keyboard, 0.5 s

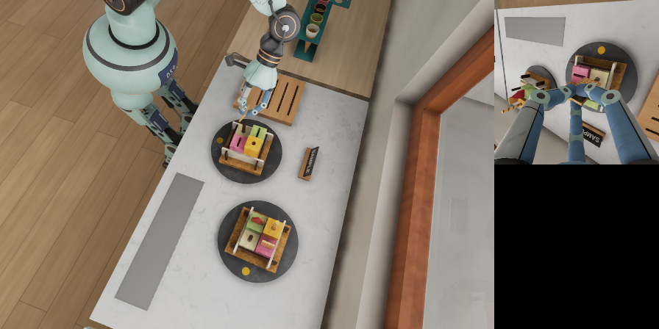R 44 714 491, -31 85 -41, 59 52 62, 2, tips 0 -8 146, 6 3 146, -11 5 147. Base. Camera 1734, 6 91 41, 100 -7 0

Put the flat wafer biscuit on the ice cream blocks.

> a4 f42 s48 i3 q1 j2 x2 thumb 1 1 -1 index 1 -5 -1 middle 1 2 0
